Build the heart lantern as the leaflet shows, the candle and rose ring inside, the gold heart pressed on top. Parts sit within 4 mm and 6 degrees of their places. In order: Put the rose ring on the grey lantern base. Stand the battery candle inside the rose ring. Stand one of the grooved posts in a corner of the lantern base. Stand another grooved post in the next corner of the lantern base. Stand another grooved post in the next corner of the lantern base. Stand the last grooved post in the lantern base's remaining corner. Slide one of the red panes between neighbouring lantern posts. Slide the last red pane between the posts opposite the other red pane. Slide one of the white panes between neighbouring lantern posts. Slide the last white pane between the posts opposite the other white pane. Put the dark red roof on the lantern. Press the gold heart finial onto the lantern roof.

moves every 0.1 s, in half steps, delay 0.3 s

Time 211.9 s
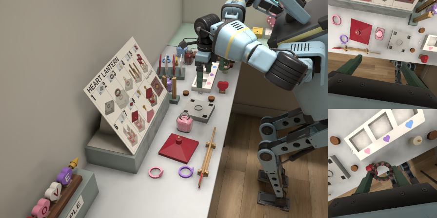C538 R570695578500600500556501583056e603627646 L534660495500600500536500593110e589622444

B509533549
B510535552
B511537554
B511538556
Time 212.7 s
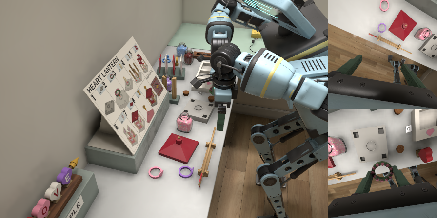C538 R552695519500600500528500596056e560627590 L543660429500600500506500600110e614622394

B509531547
B509528542
B508525537
B506521531
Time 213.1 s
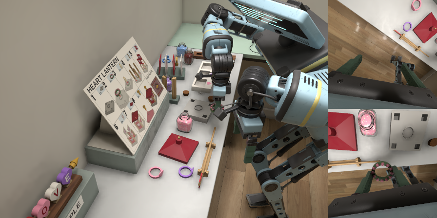C538 R550695491500600500515500599056e550627567 L554660401500600500492500600110e626622379

B505517525
B504512518
B503507511
B501503505
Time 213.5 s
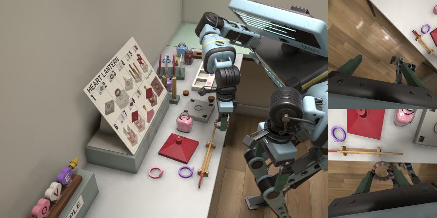C538 R552695468500600500503500600056e543627543 L566660379500600500480499598110e640622365

hold
hold
hold
hold
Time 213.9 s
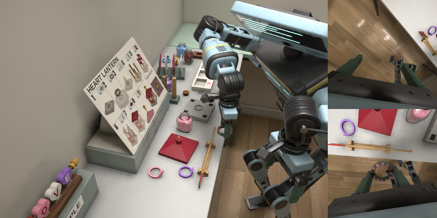C538 R553695460500600500499500600056e541627535 L570660372500600500477500597110e645622361

R493500521500510500500
R487500544500524500500
R480500567500534500500
R475502581500542500500
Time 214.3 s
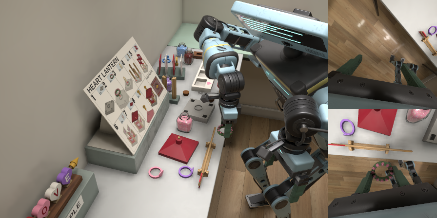C538 R553695460500600500499500600056e541627536 L570660372500600500477500597110e645622362

R473502591500548500500e497482587
R474502595502550499500e502482593
R472500596502550499500e506488595
R470500598502550499500e511492594
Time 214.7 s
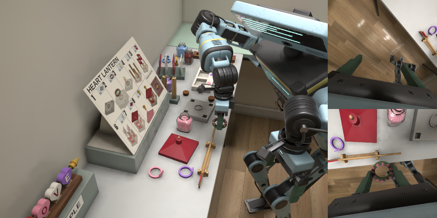C538 R549695474500600499523501597056e539625549 L570660372500600500477500597110e645622361

R472502596502550499500e510508597
R472502596503550500500e510526599
R472504599503550500500e519524597
R472506594500550500500e524528594
